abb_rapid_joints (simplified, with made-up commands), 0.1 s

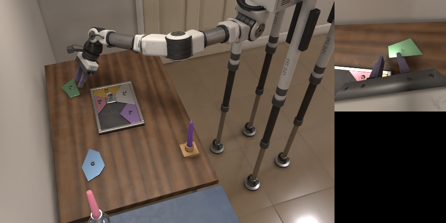R joints -7 99 105 77 110 66 -75, 889 -307 67, 54 -3 -84, -4 -100 0, 36. Torso joints 614. Base. Camera 1179 808 1030, -38 -57 -73, -83 56 0
MoveAbsJ [-7.2,99.1,104.7,76.7,109.9,66.1,-74.8], v10, fine, tool0;
g_MoveTo 35.9;
Set_torso [614.0];
Set_base [0.0,0.0,0.0];

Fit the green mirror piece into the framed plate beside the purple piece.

MoveAbsJ [5.7,96.5,106.1,60.4,110.2,72.8,-83.3], v800, fine, tool0;
Set_base [-0.1,0.2,0.0];
